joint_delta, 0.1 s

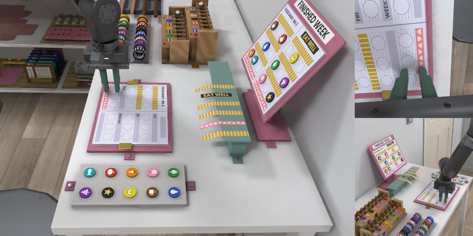R joints -26 46 106 -2 27 126, 459 117 31, 3 0 -100, -99 15 -3, 19. Torso joints 479. Camera 482 -629 564, 17 73 -66, 98 -18 5

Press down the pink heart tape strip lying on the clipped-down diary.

R521499512500488480500
